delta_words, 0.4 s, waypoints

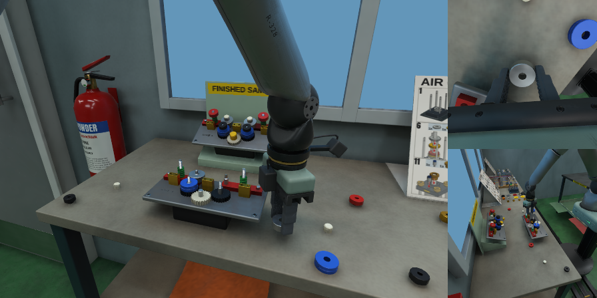R 106 310 381, 0 100 -1, 21 -1 -98, 36. Base. Camera 345, 0 39 92, 100 1 0

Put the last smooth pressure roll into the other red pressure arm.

R left 23 up 71 away 21 close 4 B500500500
